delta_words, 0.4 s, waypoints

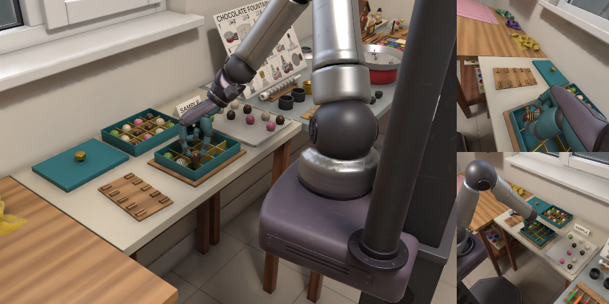R -74 601 983, 1 98 -21, -100 0 -4, 9, tips 15 30 125, 15 64 126, 7 44 67, -10 41 60, -21 40 54. Camera 1430, 1 52 85, 100 -2 0

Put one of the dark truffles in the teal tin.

R left 4 down 36 near 6 ccw 1 close 9t502509498i501492498m500501500r500500500l500500500
